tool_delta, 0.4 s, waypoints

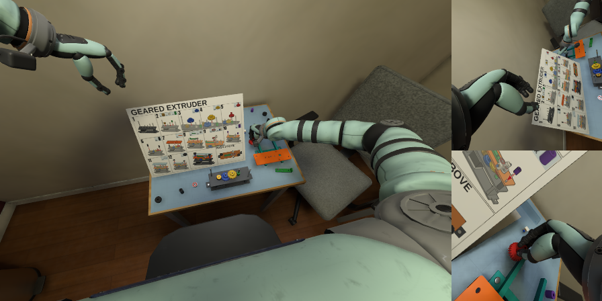R 141 635 459, -1 100 0, -38 0 93, 2, tips 13 31 104, 20 44 105, 6 47 105. L -251 242 320, 0 100 1, -59 1 -81, 20, tips 13 -23 105, 20 -56 105, 5 -56 105. Base. Head -13 54. Camera 679, 1 85 53, 100 -1 0

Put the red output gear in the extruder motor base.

R526438451499500496498t501515494i498492497m498491495 L501500500500500500501t500500500i500500500m500500500 B500500500 E500499
